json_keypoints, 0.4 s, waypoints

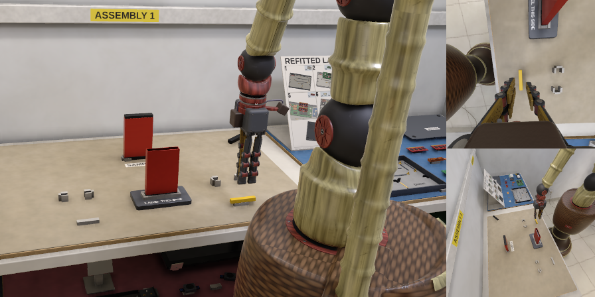R 307 -295 103, 0 1 -100, 68 -73 -1, 26. Base. Camera -62 896 705, 31 -86 -40, -92 -37 8
{"arm": {"points": [306.9, -296.3, 222.7, 291.5, -278.4, 102.9, 322.6, -311.8, 102.6]}, "base": [0.0, 0.0, 0.000]}

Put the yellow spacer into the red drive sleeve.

{"arm": {"points": [304.3, -296.1, 181.5, 289.0, -279.1, 61.5, 320.1, -312.5, 61.5]}}
